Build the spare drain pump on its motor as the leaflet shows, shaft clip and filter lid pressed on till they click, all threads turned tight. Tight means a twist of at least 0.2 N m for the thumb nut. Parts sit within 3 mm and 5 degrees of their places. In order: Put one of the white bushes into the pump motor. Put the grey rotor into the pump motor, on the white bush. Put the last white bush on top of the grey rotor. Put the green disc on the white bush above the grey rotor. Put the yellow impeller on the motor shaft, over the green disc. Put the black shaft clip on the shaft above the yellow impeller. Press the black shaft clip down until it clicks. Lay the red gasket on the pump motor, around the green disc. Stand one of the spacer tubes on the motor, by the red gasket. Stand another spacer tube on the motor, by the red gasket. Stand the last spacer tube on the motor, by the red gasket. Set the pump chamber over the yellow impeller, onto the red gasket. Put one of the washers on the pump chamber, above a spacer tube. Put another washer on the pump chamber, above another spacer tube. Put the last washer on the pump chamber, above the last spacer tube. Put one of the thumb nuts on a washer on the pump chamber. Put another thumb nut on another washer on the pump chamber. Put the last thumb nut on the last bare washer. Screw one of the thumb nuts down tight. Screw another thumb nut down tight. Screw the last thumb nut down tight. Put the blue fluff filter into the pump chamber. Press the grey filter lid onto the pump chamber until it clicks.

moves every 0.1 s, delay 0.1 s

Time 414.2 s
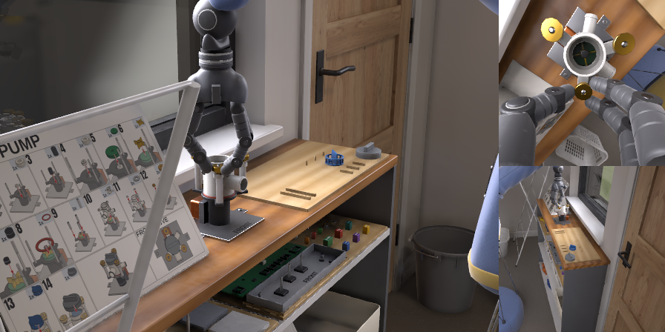C519 R486605572500600500600500505016t500479677i515520678m485515679e560484646

Ri500485495
Rt500523490i500484494m500485493
Rt500522490
hold
R501499499500504500500t500525488i500482493m500482492
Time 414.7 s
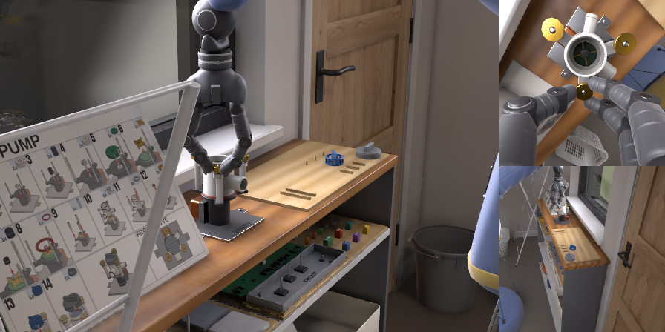C519 R486605572500600500600500505011t500482676i515518677m485514677e560484646

R501499499500510500500t500528486i500479491m500480490
R501499499500514500500t500530484i500477490m500478489
R501499499500516500500
R501499499501516500500
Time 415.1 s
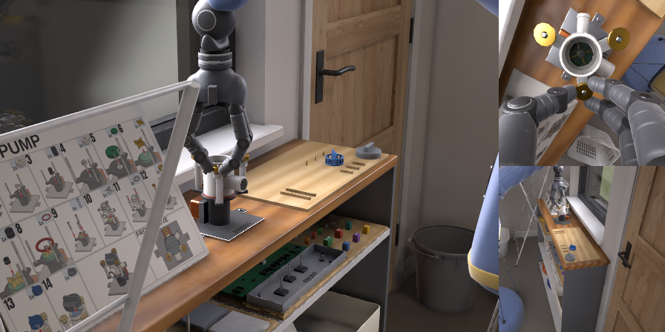C519 R486605572500600500599500490011t500482676i515517677m485514677e559485647

R501499499501516500500m500477489
R501499499500517500500
R502499499500518500500
R502499499500518500500
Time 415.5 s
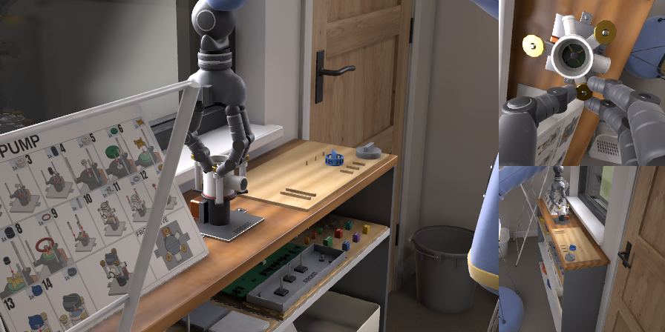C519 R486605572500600500595500467011t500482676i515516677m485514677e558488648

R502499499500517500500e499505503
R502499499500514500500
hold
hold
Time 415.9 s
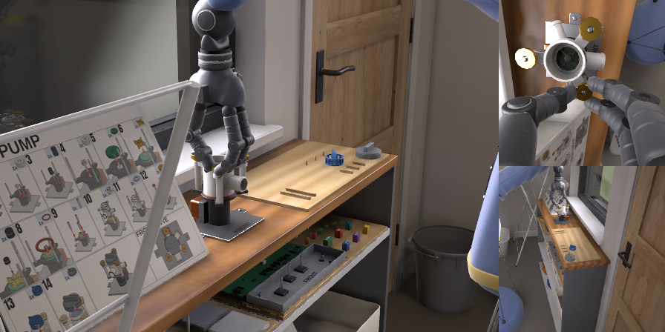C519 R486605572500600500586500449011t500482676i515516677m485514677e558489649

hold
Rt500516493i500489496m500488495
Rt500501500i500499500m500499500
Rt500499500i500501500m500501500
R501499498t500498500i500503500m500502500
Rt500498499i500505500m500503500
